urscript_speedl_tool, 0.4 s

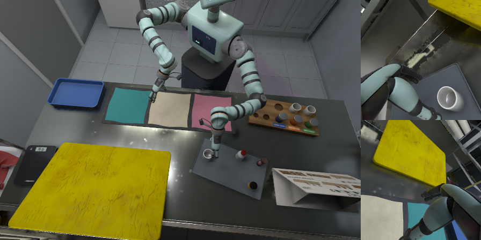R -106 861 573, 0 100 0, -68 0 -73, 81, tips 13 -10 103, 18 89 104, 3 90 105. L 179 914 284, 0 100 1, -5 -1 100, 73, tips 12 4 105, 17 -82 106, 3 -82 105. Base. Camera 1055, 1 90 44, 100 -1 0

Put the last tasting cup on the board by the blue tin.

speedl(in_tool([0.000, -0.001, -0.001, 0.00, 0.00, 0.00]), a=5) # right
rq_move(0) # right
set_thumb([0.000, 0.000, 0.000]) # right
set_index([0.000, 0.000, 0.000]) # right
set_middle([0.000, 0.000, 0.000]) # right
speedl(in_tool([0.018, -0.006, 0.080, 0.00, 0.00, 0.00]), a=5) # left
rq_move(22) # left
set_thumb([0.000, 0.000, 0.000]) # left
set_index([0.000, 0.000, 0.000]) # left
set_middle([0.000, 0.000, 0.000]) # left
set_base([0.000, 0.000, 0.000])
